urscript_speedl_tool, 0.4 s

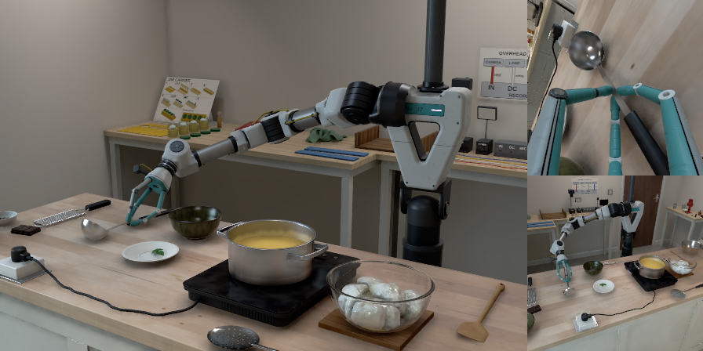R -407 625 1887, -43 58 -69, 31 82 49, 5, tips 0 -10 198, 7 5 198, -7 4 198. Base. Camera 646, 0 25 97, 100 1 0

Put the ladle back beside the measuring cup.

speedl(in_tool([0.001, -0.089, -0.065, 0.00, 0.00, 0.00]), a=5)
rq_move(255)
set_thumb([0.000, -0.002, 0.002])
set_index([0.000, 0.000, 0.000])
set_middle([0.003, 0.000, -0.001])
set_base([0.000, 0.000, 0.000])
